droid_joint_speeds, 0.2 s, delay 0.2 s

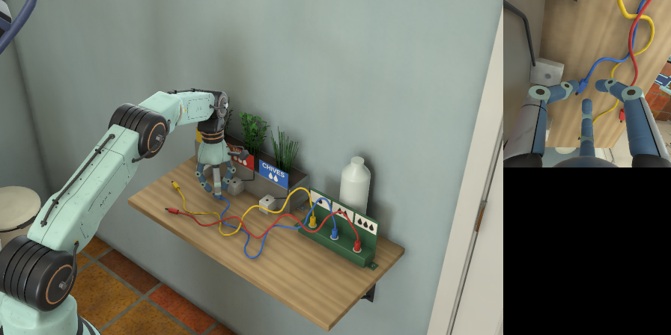R joints -34 61 50 -12 73 -149, 533 335 43, -6 -20 -98, -99 -13 9, 30, tips 0 -23 147, 20 11 147, -20 12 147. Torso joints 292. Base. Camera -115 -1028 1290, 38 69 -62, 87 -49 0

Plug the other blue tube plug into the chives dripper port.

[0.02, -0.21, 0.43, 0.00, -0.50, 0.97, 0.79, 0.000, 0.000, 0.000, 0.000, 0.000, 0.000, 0.000, 0.000, 0.000, 0.000, 0.000, 0.000, 0.00]
